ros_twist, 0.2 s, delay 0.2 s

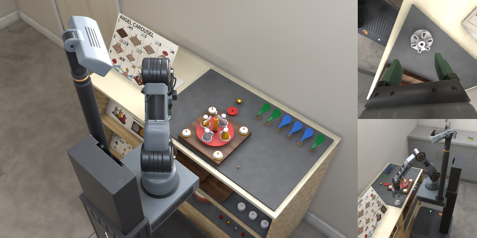R 363 262 94, 0 -1 -100, 70 71 -1, 74. Base. Camera -457 -639 1421, 46 46 -76, 69 -72 -2

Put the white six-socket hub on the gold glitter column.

twist: {linear: {x: -0.003, y: 0.009, z: -0.046}, angular: {x: -0.03, y: 0.02, z: 0.08}}
gripper: {position: 0.074}
cmd_vel: {linear: {x: 0.000, y: 0.000}, angular: {z: 0.00}}
